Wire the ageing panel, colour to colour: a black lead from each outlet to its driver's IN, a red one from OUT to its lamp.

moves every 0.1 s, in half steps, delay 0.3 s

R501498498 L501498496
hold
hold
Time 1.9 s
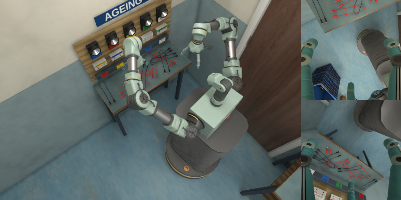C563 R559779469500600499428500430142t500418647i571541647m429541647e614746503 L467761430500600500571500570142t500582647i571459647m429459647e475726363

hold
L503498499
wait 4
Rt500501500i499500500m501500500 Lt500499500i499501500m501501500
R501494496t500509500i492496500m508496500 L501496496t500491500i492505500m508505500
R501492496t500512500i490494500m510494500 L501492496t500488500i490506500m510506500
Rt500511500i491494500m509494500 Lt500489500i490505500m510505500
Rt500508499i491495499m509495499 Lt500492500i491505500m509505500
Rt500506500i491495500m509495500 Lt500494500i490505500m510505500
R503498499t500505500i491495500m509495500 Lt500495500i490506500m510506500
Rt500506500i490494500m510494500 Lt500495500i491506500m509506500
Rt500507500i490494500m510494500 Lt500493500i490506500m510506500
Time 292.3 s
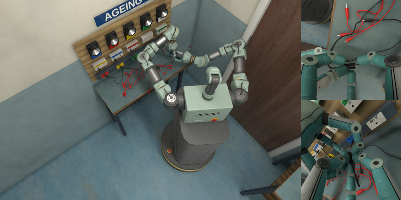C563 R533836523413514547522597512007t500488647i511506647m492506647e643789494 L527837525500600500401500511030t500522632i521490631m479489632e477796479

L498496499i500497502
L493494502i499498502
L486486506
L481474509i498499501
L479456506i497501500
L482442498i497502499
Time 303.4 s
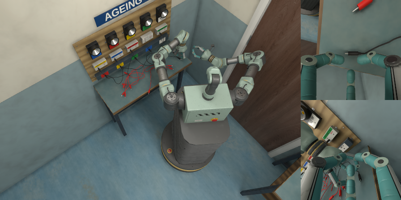C563 R578842541426500568516597518022t500481646i516509646m484510646e678805482 L550865540500600500401500512030t500523632i520488633m480489632e501812488

L499532496
L499520497t500497500i496503499m503502500
L499512497t500496500i495503499m504502500
L499506497m504502500
L499504497t500497500i496503500m504502500
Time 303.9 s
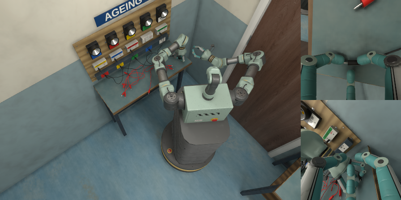C563 R578842541426500568516597518022t500481646i516509646m484510646e678805482 L549874539500600500401500512030t500523632i520488633m480489632e502818487

Lt500497500i496502500m504502500
Lt500497500i496502500m504502500
Lt500496500i496502500m504502500
Lt500501500i496502500m499500500
Lt500501500i499500500m501501500
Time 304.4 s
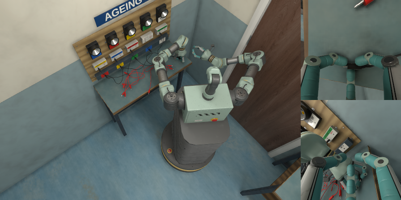C563 R578842541426500568516597518022t500481646i516509646m484510646e678805482 L549876539500600500401500512016t500517632i513492632m486492632e502819487

Lt500498498i497501497m504502497
Lt500495498i495503496m507504496
Lt500495497i493504495m508504495
Li494503496
Li494501497
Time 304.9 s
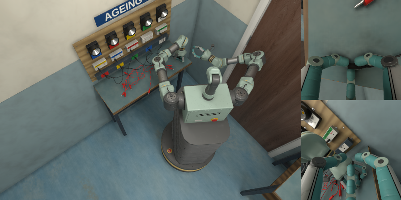C563 R578842541426500568516597518022t500481646i516509646m484510646e678805482 L549876539500600500401500512013t500516632i511494632m486492632e502819487

L499490497t500498499
L499482497500502500500
L499466497500506500500i494500497
L497454495500514500500
L495444494500532500500m508504495
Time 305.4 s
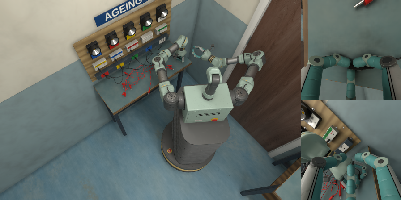C563 R578842541426500568516597518022t500481646i516509646m484510646e678805482 L549876539500600500401500512010t500514630i510496631m487493632e502819487

L492440493500554500500i494500497
L488444490500578500500
L487448488500594500500i494499497
L490454480500604500500
L495456475500608500500
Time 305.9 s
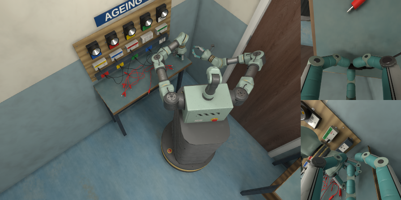C563 R578842541426500568516597518022t500481646i516509646m484510646e678805482 L549866539500600500406500533010t500514631i510496631m487493632e499810488

L499456468500610500500t500499500m508503495
L503456463500610500500
L504454461500610500500
L501456465499610502500m509504495
R490496491497498501500 L495458469499610502500
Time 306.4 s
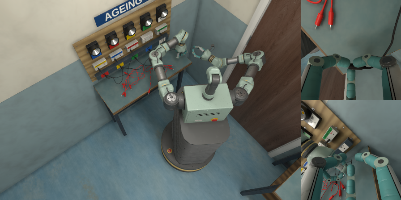C563 R578842541426500568516597518022t500481646i516509646m484510646e678805482 L548857535500600501456500590010t500514631i510495631m487493632e495800487

R478496483492494506500 L489460474498610499500
R454496465484490512500 L479466479498608499500
R432498449476484518500e471510518 L469472486498608499500i494499497
R408498431468480523500 L456480493500610500500
R394498423462476528500 L448484500500610500500m509503494
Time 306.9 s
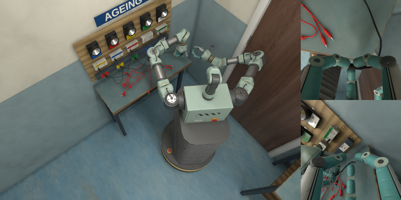C563 R576842540425500566514598515022t500481646i516509646m484510646e677806482 L547848528500600500535500594010t500514631i510495631m487493632e491790485

R394498423459478529500 L443486507500602500500
R403496430462480526500e449534524 L446488510500590500500
R428496444473484521500e457528518 L457490512500570500500
R449496461481488513500 L468492509500548500500
R474498477491492508500 L482496505500526500500
